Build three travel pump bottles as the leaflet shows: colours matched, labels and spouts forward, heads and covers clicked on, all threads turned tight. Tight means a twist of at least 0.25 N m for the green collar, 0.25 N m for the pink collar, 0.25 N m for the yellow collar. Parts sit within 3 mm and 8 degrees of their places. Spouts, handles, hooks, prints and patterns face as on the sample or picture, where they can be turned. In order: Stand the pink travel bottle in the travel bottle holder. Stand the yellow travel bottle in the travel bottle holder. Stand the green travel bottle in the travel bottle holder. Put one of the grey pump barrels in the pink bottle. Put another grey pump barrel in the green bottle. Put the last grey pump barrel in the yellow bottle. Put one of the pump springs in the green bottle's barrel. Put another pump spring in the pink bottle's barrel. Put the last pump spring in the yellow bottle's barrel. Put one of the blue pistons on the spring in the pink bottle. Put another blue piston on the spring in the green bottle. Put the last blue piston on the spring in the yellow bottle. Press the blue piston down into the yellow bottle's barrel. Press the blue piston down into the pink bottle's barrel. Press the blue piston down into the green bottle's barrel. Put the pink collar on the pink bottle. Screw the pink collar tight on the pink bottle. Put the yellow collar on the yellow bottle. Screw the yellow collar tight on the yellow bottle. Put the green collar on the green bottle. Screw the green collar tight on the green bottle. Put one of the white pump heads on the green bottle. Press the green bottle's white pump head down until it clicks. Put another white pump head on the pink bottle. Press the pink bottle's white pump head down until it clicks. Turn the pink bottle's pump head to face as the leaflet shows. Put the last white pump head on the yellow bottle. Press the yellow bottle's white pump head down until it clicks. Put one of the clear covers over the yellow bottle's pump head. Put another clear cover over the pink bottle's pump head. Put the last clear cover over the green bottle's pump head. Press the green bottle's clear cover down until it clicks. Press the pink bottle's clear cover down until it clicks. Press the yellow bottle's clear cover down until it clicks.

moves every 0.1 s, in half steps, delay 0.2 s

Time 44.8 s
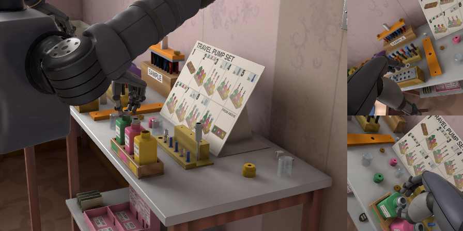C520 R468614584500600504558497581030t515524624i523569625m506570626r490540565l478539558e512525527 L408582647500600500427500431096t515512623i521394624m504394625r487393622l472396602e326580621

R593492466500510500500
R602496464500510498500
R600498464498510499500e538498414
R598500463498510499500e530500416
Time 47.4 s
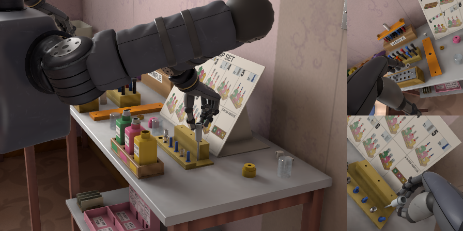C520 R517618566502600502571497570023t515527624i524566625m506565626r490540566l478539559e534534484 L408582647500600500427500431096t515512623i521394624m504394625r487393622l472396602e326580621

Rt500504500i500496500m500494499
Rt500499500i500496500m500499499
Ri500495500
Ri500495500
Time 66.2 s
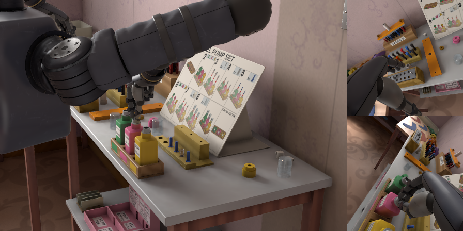C520 R475612567497600506459493591003t516537625i524556625m507555625r490543558l478541552e533531486 L408582647500600500427500431096t515512623i521394624m504394625r487393622l472396602e326580621

Rt499503499i500498500m500498500
Rt501500500i500499500m500499500l500500499
Rt500498500i500501500m500501500l499500499
Rt500497500i500503500m500503500
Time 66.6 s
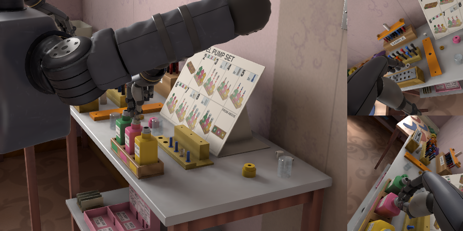C520 R475612567497600506459493591004t515537625i524557626m507556626r490543559l479541553e532531486 L408582647500600500427500431096t515512623i521394624m504394625r487393622l472396602e326580621

Rt500497500i500505500m500504500
Rt500495500i500506500m500507500r500499502l501500502
Rr500498503l501498503
Ri500502500r500498504l501499505
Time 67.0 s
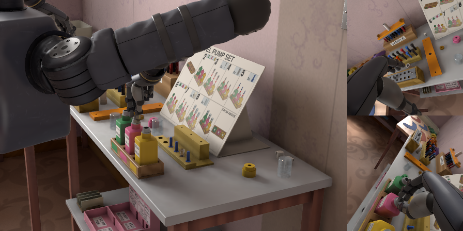C520 R475612567497600506459493591011t516533625i524560626m507559626r490542559l478541552e532531486 L408582647500600500427500431096t515512623i521394624m504394625r487393622l472396602e326580621

Rr500498503
Rr500499503l501500503
R500492500500502500500l500500502
R502476500500506500500r500500502l500500502
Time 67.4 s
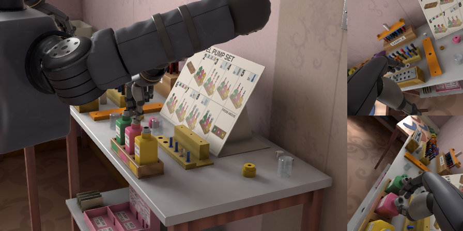C520 R475612567497600506459493591018t516530625i524563626m507564626r490540563l478539557e532531486 L408582647500600500427500431096t515512623i521394624m504394625r487393622l472396602e326580621

R510474499498520500500e495486489
R518488499498540500500r500501501
R525502500498556500500
R531508500498564500500
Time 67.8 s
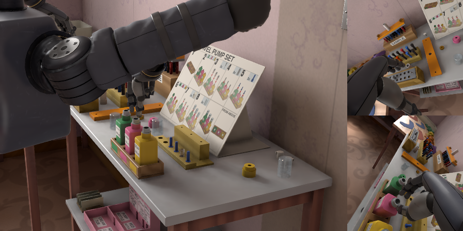C520 R476609567497600505465494594018t516530625i524563626m507564626r490540565l478539559e532529485 L408582647500600500427500431096t515512623i521394624m504394625r487393622l472396602e326580621

R532508502496566501500
R527510501496564499500t499500500e501508535
R527512501498564499500e495502545
R527512501498564499500
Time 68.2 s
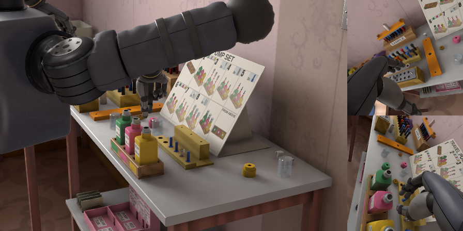C520 R483610568499600504509496599019t516530625i524563626m507564626r490540566l478539560e534535486 L408582647500600500427500431096t515512623i521394624m504394625r487393622l472396602e326580621

R529514501498564499500
R529516501498564499500
R529516501500564498500
R529516501500566498500
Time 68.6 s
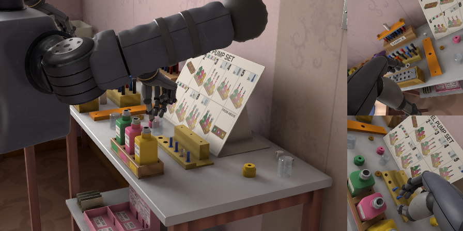C520 R489612568501600502554497584019t515530625i524563626m507564626r490540566l478539560e533536496 L408582647500600500427500431096t515512623i521394624m504394625r487393622l472396602e326580621

R529518501500564498500
R529522501499564496500e486514551
R529524499499564496500e484518550
R529526501499564496500
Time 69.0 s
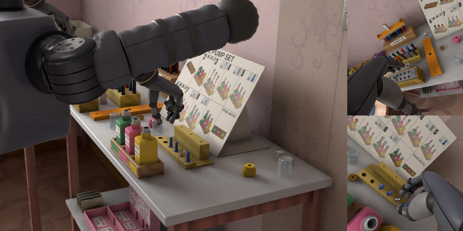C520 R495616568503600501587497549019t515530625i524563626m507564626r490540566l478539560e530540507 L408582647500600500427500431096t515512623i521394624m504394625r487393622l472396602e326580621

R529532501501564498500
R529540501501562496500e483516539
R525546500501552496500e481510538
R516546500501536498500
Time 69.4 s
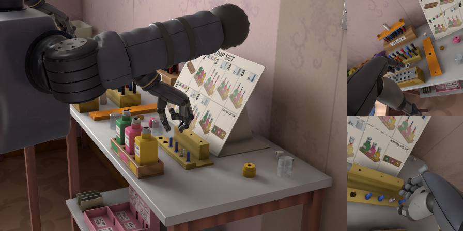C520 R502622568505600499600495503019t515530625i524563626m507564626r490540566l478539560e527546516 L408582647500600500427500431096t515512623i521394624m504394625r487393622l472396602e326580621

R508536500500520500500
R504518499500508500500
hold
hold
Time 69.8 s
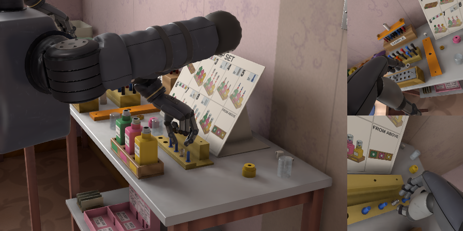C520 R506631568506600498596493474019t515530625i524563626m507564626r490540566l478539560e525550522 L408582647500600500427500431096t515512623i521394624m504394625r487393622l472396602e326580621

hold
R500510502
R500522502
R500526500
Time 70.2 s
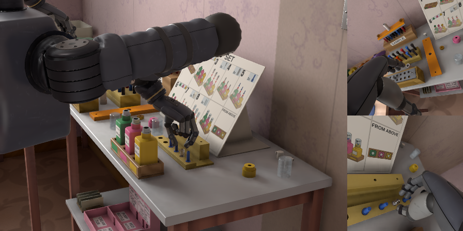C520 R506632568507600498596493474019t515530625i524563626m507564626r490540566l478539560e524550522 L408582647500600500427500431096t515512623i521394624m504394625r487393622l472396602e326580621

R500524500
R500514500
hold
R500500500
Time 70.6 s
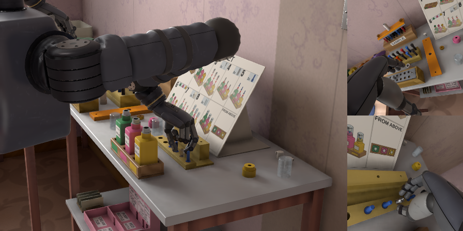C520 R506637568506600498596493474019t515530625i524563626m507564626r490540566l478539560e524553523 L408582647500600500427500431096t515512623i521394624m504394625r487393622l472396602e326580621

hold
Rt500505500i500495500m500494500
Rt500506500i500494500
Rt500506499i500493499m500493499
Rt500506499i500493499m500493499
Rt500501500i500494500m500494500
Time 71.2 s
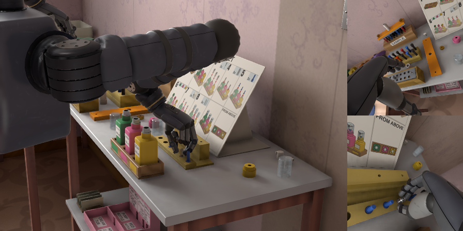C520 R506637568506600498596493474011t515534625i524560626m507559626r490540566l478539560e524554524 L408582647500600500427500431096t515512623i521394624m504394625r487393622l472396602e326580621

Rt500502499i499500500m499499499
Rt501508498i499499499m499498498r500500498l501500498
Rt501510496i499499498r500500497
R500498500t501508497i499497498m500497498r500500497l501500497
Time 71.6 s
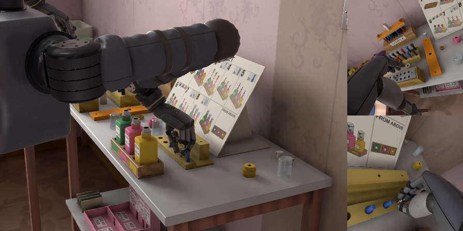C520 R506637568507600498596493474005t515535625i524555626m507555626r490540566l478539560e524554524 L408582647500600500427500431096t515512623i521394624m504394625r487393622l472396602e326580621

R500488500t500508498i499495498m500496498r500500497
R500474500t500507498m500495498r500500497l500500497
R497458497r500500497
R494444493501500504500
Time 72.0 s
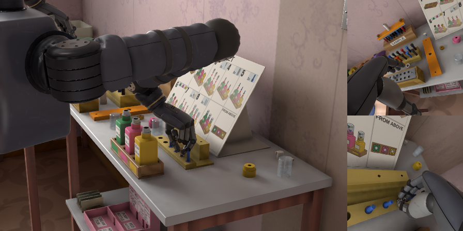C520 R506636568506600498596493474003t516537624i524556625m506555625r490540562l479539557e524553523 L408582647500600500427500431096t515512623i521394624m504394625r487393622l472396602e326580621

R482426484502500510500t499508498m500496499r500501497l500501498e504432474
R468412473504500517500e505424462
R455412462506502525500e516436440
R447422454508500533500i499496499m500496498r499501498l500501498
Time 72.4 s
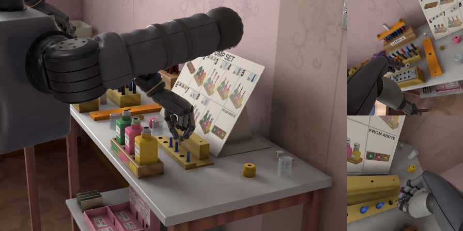C520 R504625567503600499596497474003t515537624i524556625m506555625r490540559l479540554e525544520 L408582647500600500427500431096t515512623i521394624m504394625r487393622l472396602e326580621

R442436449509500537500
R442450449509500537500
R450474457507500529500r500502499l500501499
R464496470505500521500
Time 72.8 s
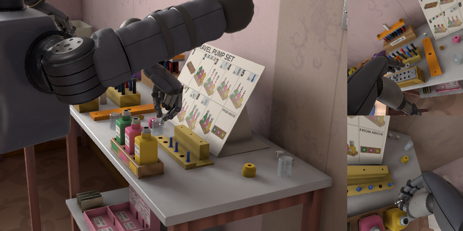C520 R492607558481598505595519474003t515537624i524555625m507555626r490542556l478541552e529534506 L408582647500600500427500431096t515512623i521394624m504394625r487393622l472396602e326580621

R480504486501500512500
hold
R500502500
hold
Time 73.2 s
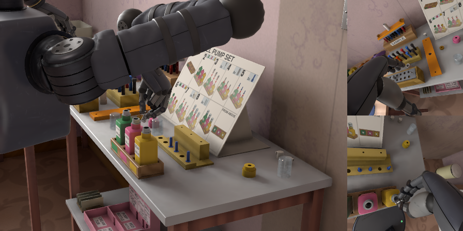C520 R483604551466594509590535475003t515537624i524555625m507555626r490543556l478542551e532535498 L408582647500600500427500431096t515512623i521394624m504394625r487393622l472396602e326580621

hold
hold
R504510499
R506520499502500501500
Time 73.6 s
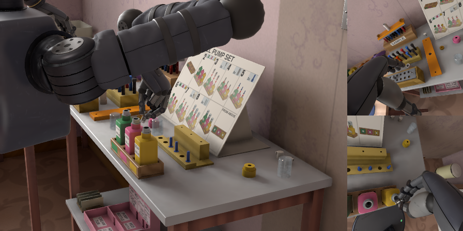C520 R483605551466594509590535475003t515537624i524555625m507555626r490543556l478542551e532535498 L408582647500600500427500431096t515512623i521394624m504394625r487393622l472396602e326580621

R510518498
R512510497
R510506498
R508504498499500496500
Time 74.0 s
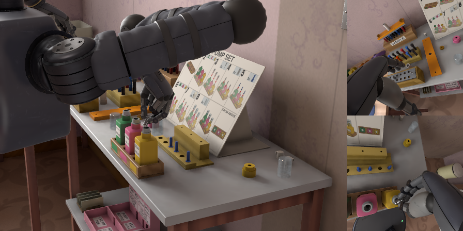C520 R485608551465593510590536476003t515537624i524555625m507555626r490543556l478542551e533538497 L408582647500600500427500431096t515512623i521394624m504394625r487393622l472396602e326580621

R498504500496500483500
R488504503492500469500
R483506504489500464500
R481506507489500464500e442458597
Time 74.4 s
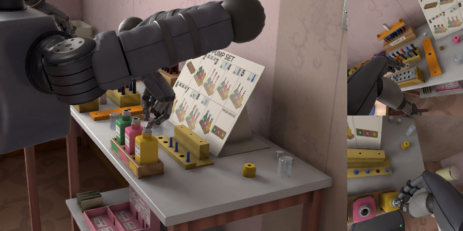C520 R486609550473596508593528475003t515537624i524555625m507555626r490543556l478542551e532537499 L408582647500600500427500431096t515512623i521394624m504394625r487393622l472396602e326580621

R483510506491500463500e427450597
R484512504491500465500e430470590
R490508501495500479500e458492554
hold
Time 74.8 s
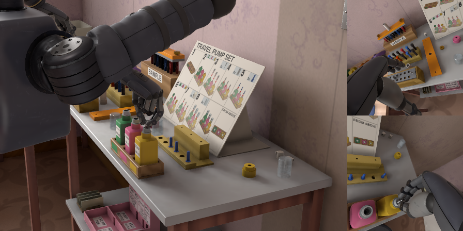C520 R483611551500600500597500474003t515537624i524555625m507555626r490543556l478542551e520529519 L408582647500600500427500431096t515512623i521394624m504394625r487393622l472396602e326580621

R501502498
R501500498500500500500
R500500500
hold
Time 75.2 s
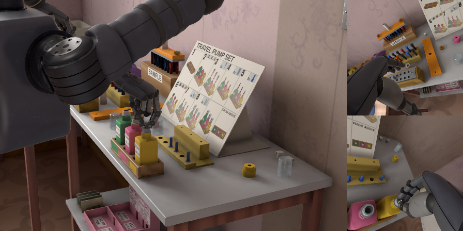C520 R483612551507600499596493474003t515537624i524555625m507555626r490543556l478542551e515528526 L408582647500600500427500431096t515512623i521394624m504394625r487393622l472396602e326580620

Rt500506498i499497499
Rt500502500i500499500m500499500
Rt500499500i500501500m500501500
Rt500498500i500502500m500502500
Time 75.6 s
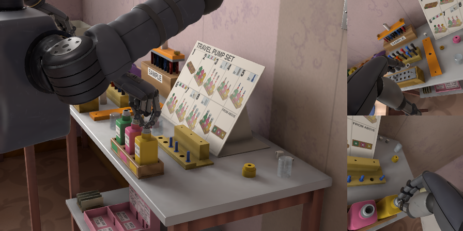C520 R482612552507600499596493474003t515537624i524556625m507555626r490543556l478542551e515528526 L408582647500600500427500431096t515512623i521394624m504394625r487393622l472396602e326580621

Rt500497500i500504500m500503500
Rt500496500i500504500m500504500
Rt500496500i500505500m500506500r500498504l500498503
Rl500499503
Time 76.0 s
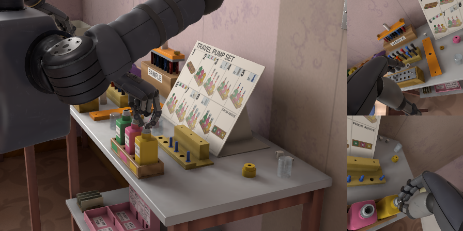C520 R482612551507600499596493474009t515534625i524559625m507558626r490543556l478542551e515528526 L408582647500600500427500431096t515512623i521394624m504394625r487393622l472396602e326580621

Rr500498507l501498506
Rr500500504l501500504
R500498500r500500502l500500503
R500486500r500500502l500500502
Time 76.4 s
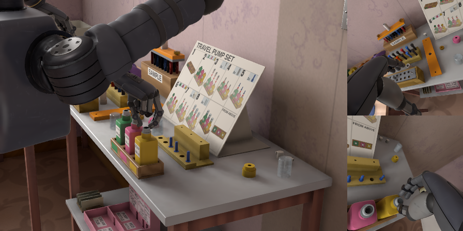C520 R483612551507600499596493474017t515531625i524563625m507563626r490541562l478540556e515528526 L408582647500600500427500431096t515512623i521394624m504394625r487393622l472396602e326580621

R500472498
R500466498r500500502
R500468500r500500502l501500501
R500480500
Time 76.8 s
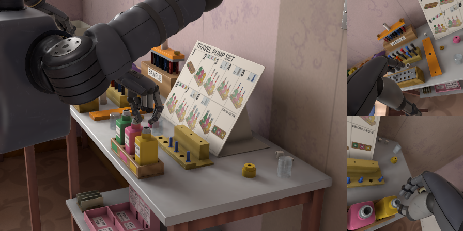C520 R482607551507600499596493474017t515531625i524563625m507563626r490541564l478540558e515525524 L408582647500600500427500431096t515512623i521394624m504394625r487393622l472396602e326580621

Rr500499501l500499501
hold
hold
Rt500498500i499503501m499499499
Rt500490502i499513503m499491492
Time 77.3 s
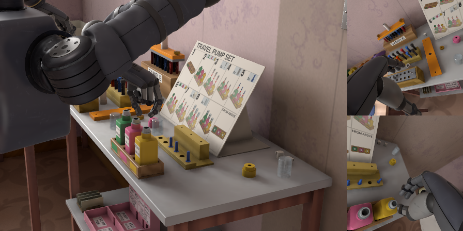C520 R482604551507600499596493474017t515531625i524563625m507563626r490540566l478539560e515524523 L408582647500600500427500431096t515512623i521394624m504394625r487393622l472396602e326580621

Rt500475502i498528502m499481476
Rt500465499i494534498m500482461
Rt501469496i495528495m501493463
Ri494515496m501498478
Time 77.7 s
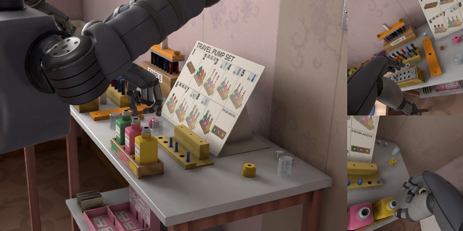C520 R482604551507600499596493474038t514513627i523585628m505547607r490540566l478539560e515524523 L408582647500600500427500431096t515512623i521394624m504394625r487393622l472396602e326580621

hold
Rm500500495
hold
Rm500501498
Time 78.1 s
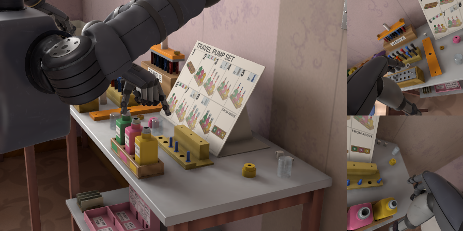C520 R482604551507600499596493474070t515489623i516606624m506542577r490540566l478539560e515524523 L408582647500600500427500431096t515512623i521394624m504394625r487393622l472396602e326580621

hold
R506500500498498500500t500512502i500494502
R522500505498486500500t500518502i500488502
R542504512500470502500t500516501i500489501e514478459
R565514519500454502500t500512500i500489500e524476438
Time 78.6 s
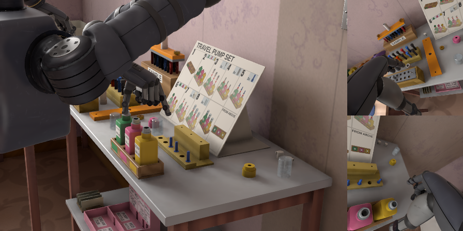C520 R483604552507600498597493476063t515495624i515602625m506544574r490540566l478539560e515524523 L408582647500600500427500431096t515512623i521394624m504394625r487393622l472396602e326580621

R580528523500442502500t499512500i499489500e543510425
R582544523500440500500t499514500i499488500e559538421
R577560520502446500500t500512500i500489500
R562576517502456500500t500509500i500489500
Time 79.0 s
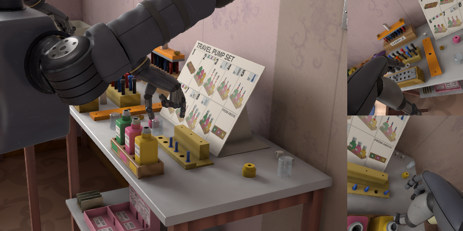C520 R498609556505600500599495511036t515513625i515586626m506544574r490540566l478539560e522522511 L408582647500600500427500431096t515512623i521394624m504394625r487393622l472396602e326581621

R542582512500466500500t500508500i500488500
R522570507500480500500t500508500i500487500
R509552504502492500500t501502499i501496499l501500500e511546503
R502526501t501500500i500497500e508530500
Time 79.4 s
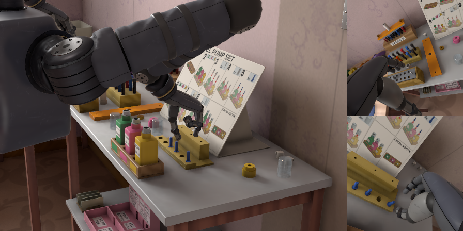C520 R509625559505600501591495540017t515525625i515571626m506544574r490540566l478539560e530533500 L408582647500600500427500431096t515512623i521394624m504394625r487393622l472396602e326580620

R502508500t500501500i500497500
Rt500506499i500492499m500500498r500500499l500500499
Rt500501500i500498500m500500499
R500504500t500501500i500498500m500500501r500501500l500501500
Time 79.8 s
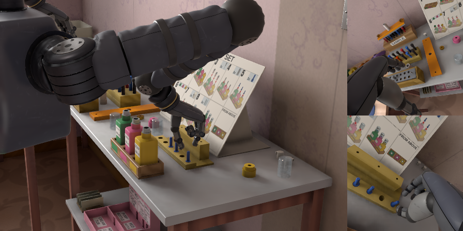C520 R510629560505600502591494542011t515528624i515565626m506544574r490540566l479539560e532539500 L408582647500600500427500431096t515512623i521394624m504394625r487393622l472396602e326580621

R500514500t500498500i500501500r500500501l500500501
R500524500t500501500m500500501
R500528500
R498524500
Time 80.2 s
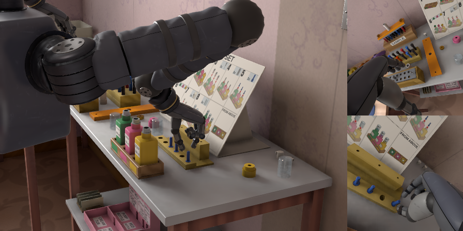C520 R510631560505600502591494542008t515529624i515563625m506543574r490540566l479539560e532540500 L408582647500600500427500431096t515512623i521394624m504394625r487393622l472396602e326580621

R498514500
hold
hold
hold
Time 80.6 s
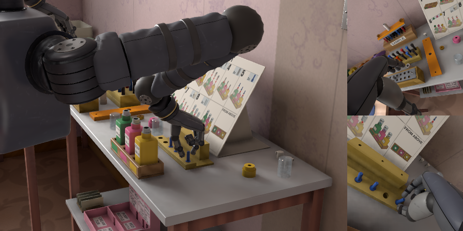C520 R510636560505600502591494542007t515531624i516563625m506544574r490540566l479539560e533543502 L408582647500600500427500431096t515512623i521394624m504394625r487393622l472396602e326580621

Rt499504500i500497500
hold
Rt500504500i500496500
Rt500504500i500496500
Rt500504500i500496500
Rt500504500i500496500
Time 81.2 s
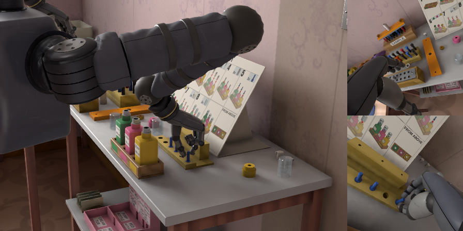C520 R510636560505600502591494542002t515534624i516560625m506544574r490540566l479539560e533543502 L408582647500600500427500431096t515512623i521394624m504394625r487393622l472396602e326580621

Rt500501500i500499500
Rt501506498i501494498m500500498r500500499l500500499
Rt501511496i502488495m500500497r500500497l501500497
Rt501513495i502487495m500500497
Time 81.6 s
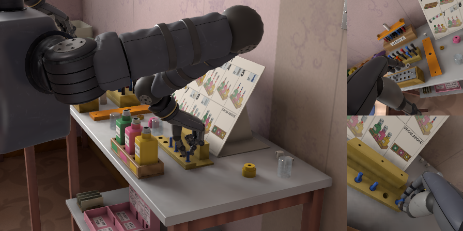C520 R510636560505600502591494542000t515537625i516558626m506544574r490540566l479539560e533543502 L408582647500600500427500431096t515512623i521394624m504394625r487393622l472396602e326580621

R500492500t501514495i502487495m500500497r500500497l501501497
R500478500m500500497r500500497l501500497
R496460501m500500497r500500497l500500498
R488446503499500504500t502513495m500500497r500500497l500500498
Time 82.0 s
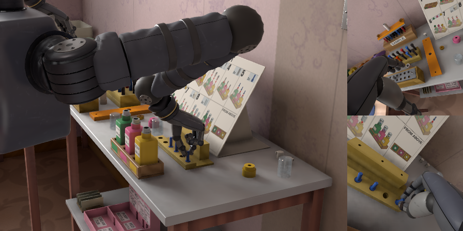C520 R510635560505600502591494542000t515538624i516556625m506544571r490540563l479539557e533543502 L408582647500600500427500431096t515512623i521394624m504394625r487393622l472396602e326580621

R471432507495500512500
R450420515490500519500m500500497r500501497l500501498
R433420521487500524500
R423426523488500526500m500500497l500501498
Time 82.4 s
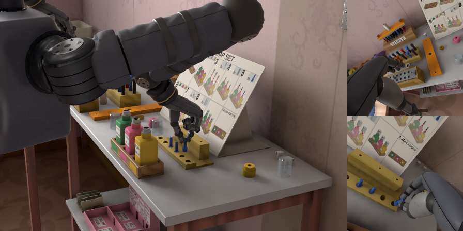C520 R507624561501600501591498541000t515538624i516556625m507544567r490540560l479540554e532536499 L408582647500600500427500431096t515512623i521394624m504394625r487393622l472396602e326580621

R417436523487500530500r499501499e477464524
R415444523485500533500
R425464521486500528500m500501498r500501499l500501499
R440486515489500521500
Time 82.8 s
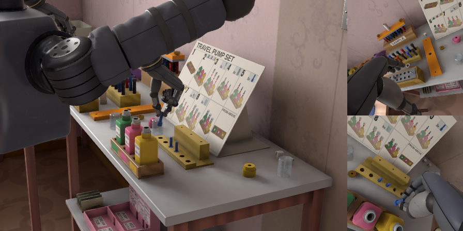C520 R490608565482598492589519541000t515538624i516556625m507544564r490541557l479541552e527526503 L408582647500600500427500431096t515512623i521394624m504394625r487393622l472396602e326580621

R465500509493500514500
R488502503r499502499
R500500500500500502500
hold
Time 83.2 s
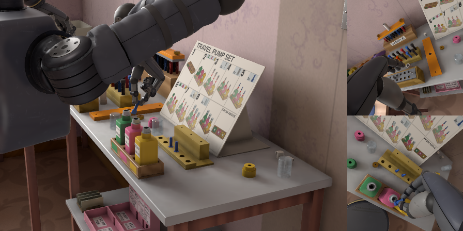C520 R477603568467593484585536538000t515538624i516556625m507545562r490542556l478542551e524526509 L408582647500600500427500431096t515512623i521394624m504394625r487393622l472396602e326580621

hold
R502510501502500500500
R507522502504502501500
R509520502
